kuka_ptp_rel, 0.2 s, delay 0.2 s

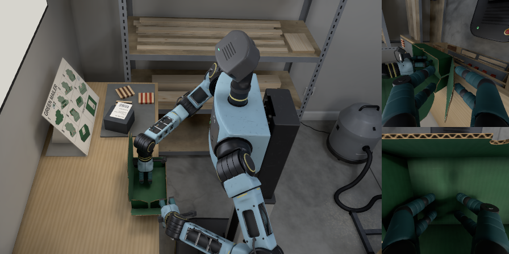R joints 23 22 -56 99 31 -94 -38, 372 -72 17, 0 0 -100, -6 100 0, 37, tips 19 -26 131, 19 28 131, -19 24 131, -19 -25 131. L joints -42 53 0 133 79 -49 -62, 274 152 106, 17 -71 -68, -16 66 -73, 35, tips 19 25 131, 19 -26 131, -19 -25 131, -19 25 131. Torso joints 787. Base. Camera 270 917 1324, -6 -71 -70, -100 2 6

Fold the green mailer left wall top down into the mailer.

R: PTP_REL {A1 0.01, A2 -0.03, A3 0.01, A4 -0.05, A5 0.00, A6 0.01, A7 -0.01}
R: GRIP(22.1)
R: SET_index({index_x 0.0, index_y -1.1, index_z 0.0})
R: SET_ring({ring_x 0.0, ring_y -1.0, ring_z 0.6})
L: PTP_REL {A1 2.00, A2 1.51, A3 1.19, A4 -0.14, A5 -0.81, A6 -1.47, A7 3.85}
L: GRIP(34.4)
